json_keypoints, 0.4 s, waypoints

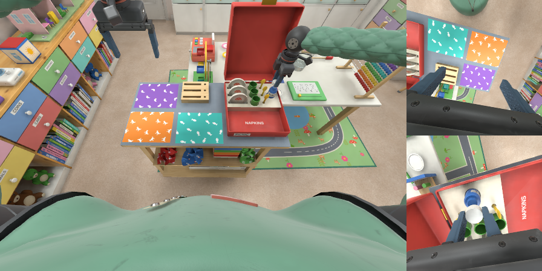R 752 -369 897, 0 1 -100, -100 5 0, 32. L 579 201 1163, 0 0 -100, 0 100 0, 110. Base. Head 0 60. Camera 129 -1 1451, 49 0 -87, 0 -100 0
{"right": {"points": [752.1, -370.0, 1017.4, 777.5, -370.4, 897.3, 725.8, -367.8, 897.5]}, "left": {"points": [578.3, 201.3, 1282.8, 578.6, 266.4, 1162.8, 578.6, 136.4, 1162.8]}, "base": [0.0, 0.0, 0.000], "head": [0.000, 1.051]}

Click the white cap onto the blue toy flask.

{"right": {"points": [754.6, -380.9, 1001.7, 764.4, -381.1, 881.7, 744.4, -380.9, 881.8]}, "left": {"points": [578.6, 201.4, 1282.5, 578.8, 266.4, 1162.4, 578.9, 136.4, 1162.5]}}
